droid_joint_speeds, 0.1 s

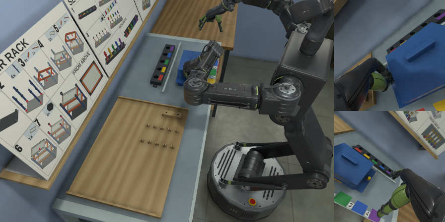R joints 91 65 -74 107 80 -73 27, 504 -281 1043, 0 1 -100, 96 28 0, 96, tips 15 -12 123, 24 106 124, 7 106 125, -10 41 66, -22 39 60. L joints 84 19 -89 106 48 -98 102, 481 21 918, 0 -2 -100, -96 -29 1, 0, tips 15 -44 123, 24 -46 124, 6 -45 122, -10 -43 57, -22 -42 52. Torso joints 389. Base. Camera 112 956 1778, 32 -58 -75, -88 -48 0

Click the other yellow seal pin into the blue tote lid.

[0.01, 0.00, 0.01, 0.01, 0.00, -0.02, 0.01, 0.00, 0.000, 0.000, 0.000, 0.000, 0.000, 0.000, 0.000, 0.000, 0.000, 0.000, 0.000, 0.000, 0.000, 0.000, 0.000, 0.12, 0.01, 0.01, 0.03, 0.12, -0.02, 0.00, 1.00, -0.010, 0.051, 0.036, 0.011, -0.024, 0.015, 0.004, -0.023, 0.015, 0.000, 0.000, 0.000, 0.000, 0.000, 0.000, -0.005, 0.001, 0.000, -0.01]
